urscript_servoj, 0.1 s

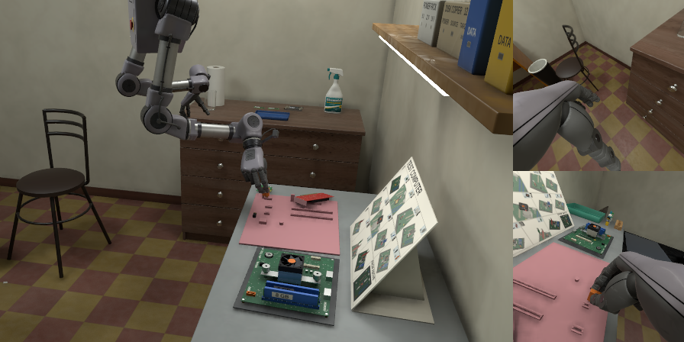R joints -20 5 102 -37 -89 131, 279 -423 98, 29 -18 -94, -49 -87 1, 3, tips 15 39 124, 21 57 126, 5 57 125, -12 43 56, -28 40 51. L joints -29 -2 123 -27 -100 139, 220 362 140, 39 3 -92, 69 -67 27, 96, tips 15 12 123, 26 -105 124, 5 -106 125, -16 -106 122, -40 -102 103. Torso joints 618. Base. Camera -221 -1689 713, 32 87 -38, 94 -33 4
servoj([-0.3441, 0.0791, 1.7783, -0.6523, -1.5471, 2.2797]) # right
rq_move(247) # right
set_thumb([0.015, 0.039, 0.124]) # right
set_index([0.021, 0.057, 0.126]) # right
set_middle([0.005, 0.057, 0.125]) # right
set_ring([-0.012, 0.043, 0.056]) # right
set_little([-0.028, 0.040, 0.051]) # right
servoj([-0.5061, -0.0299, 2.1491, -0.4708, -1.7385, 2.4342]) # left
rq_move(0) # left
set_thumb([0.015, 0.012, 0.123]) # left
set_index([0.026, -0.105, 0.124]) # left
set_middle([0.005, -0.106, 0.125]) # left
set_ring([-0.016, -0.106, 0.122]) # left
set_little([-0.040, -0.102, 0.103]) # left
set_torso([0.618])
set_base([0.000, 0.000, 0.0000])

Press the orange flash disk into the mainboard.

servoj([-0.3512, 0.0853, 1.7848, -0.6438, -1.5468, 2.2816]) # right
rq_move(255) # right
set_thumb([0.017, 0.054, 0.119]) # right
set_index([0.020, 0.049, 0.123]) # right
set_middle([0.005, 0.052, 0.122]) # right
set_ring([-0.012, 0.042, 0.056]) # right
set_little([-0.027, 0.039, 0.051]) # right
servoj([-0.5109, -0.0353, 2.1498, -0.4755, -1.7342, 2.4334]) # left
set_base([-0.018, -0.040, -0.0774])
